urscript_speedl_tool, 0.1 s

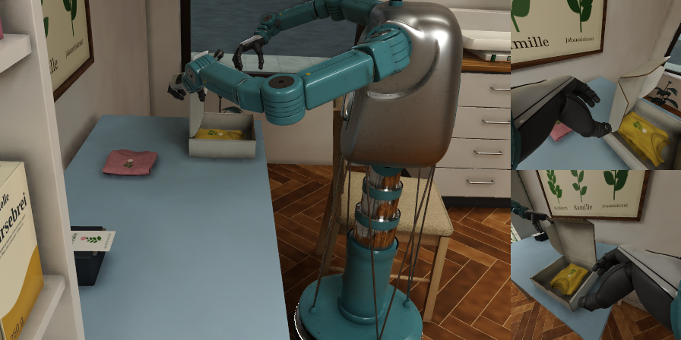R 5 490 1884, 13 70 -70, -98 -4 -22, 60, tips 15 8 125, 21 83 126, 4 84 126. L -165 479 1457, 24 72 65, 93 3 -37, 48, tips 15 -15 125, 21 -79 126, 4 -79 125. Base. Camera 710, 2 44 90, 100 -5 0

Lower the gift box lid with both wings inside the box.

speedl(in_tool([-0.020, -0.025, -0.043, 0.20, -0.08, -0.16]), a=5) # right
rq_move(108) # right
set_thumb([0.000, 0.000, 0.000]) # right
set_index([0.000, 0.000, 0.000]) # right
set_middle([0.000, 0.000, 0.000]) # right
speedl(in_tool([0.025, -0.035, 0.031, -0.14, -0.03, 0.14]), a=5) # left
rq_move(125) # left
set_thumb([0.000, 0.000, 0.000]) # left
set_index([0.000, 0.000, 0.000]) # left
set_middle([0.000, 0.000, 0.000]) # left
set_base([0.000, 0.000, 0.00])
